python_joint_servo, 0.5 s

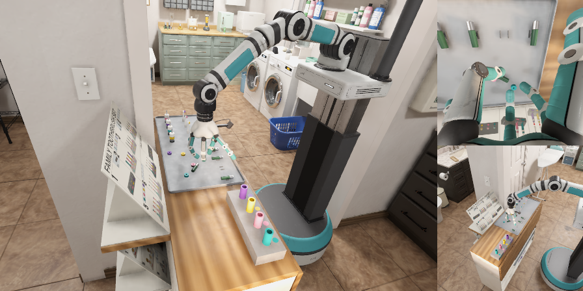R joints -12 71 55 6 53 -22, 735 167 89, -2 8 -100, 86 50 2, 40, tips 0 -28 147, 112 -36 129, 16 22 147, -16 23 147, -113 -37 129. Torso joints 870. Base. Camera 1023 910 632, -36 -77 -53, -93 37 9
arm.servo_j([-0.209, 1.248, 0.967, 0.110, 0.932, -0.384])
arm.gripper.move(0.040)
arm.move_thumb(0.000, -0.028, 0.147)
arm.move_index(0.112, -0.036, 0.129)
arm.move_middle(0.016, 0.022, 0.147)
arm.move_ring(-0.016, 0.023, 0.147)
arm.move_little(-0.113, -0.037, 0.129)
torso.move(0.870)
base.move(0.000, 0.000, 0.000)

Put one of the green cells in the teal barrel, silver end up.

arm.servo_j([-0.192, 1.338, 0.847, -0.002, 0.955, -0.645])
arm.gripper.move(0.039)
arm.move_middle(0.016, 0.023, 0.147)
arm.move_ring(-0.016, 0.022, 0.147)
